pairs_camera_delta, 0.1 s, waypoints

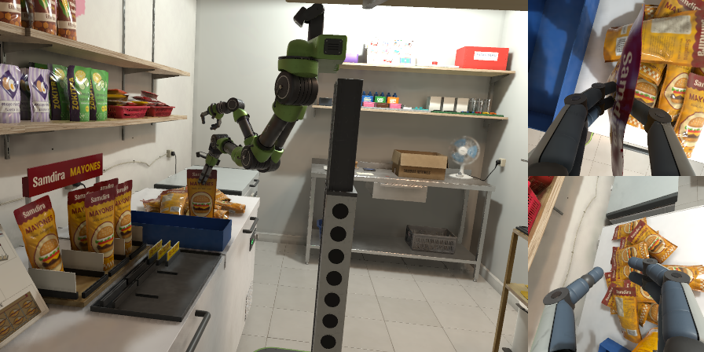R -306 -286 2289, -45 48 75, 86 45 23, 34, tips 0 -26 146, 12 25 146, -12 25 146. L -312 22 2106, -42 90 11, -9 -17 98, 0, tips 0 6 145, 12 -7 149, -12 -6 148. Base. Camera 1477, 6 -98 -17

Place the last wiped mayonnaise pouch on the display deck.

R: position x=+1 y=-1 z=-1 rotation rx=+0.0 ry=+0.1 rz=-0.2 grip=-1 thumb thumb_x=+0 thumb_y=-1 thumb_z=-1 index index_x=+0 index_y=+0 index_z=+0 middle middle_x=+0 middle_y=+0 middle_z=+0 | L: position x=+2 y=-57 z=-8 rotation rx=+0.3 ry=+0.5 rz=+0.3 thumb thumb_x=+0 thumb_y=-20 thumb_z=-11 index index_x=+0 index_y=+20 index_z=-10 middle middle_x=+0 middle_y=+17 middle_z=-9 | base forward=+0 left=+0 turn_left=+0.0
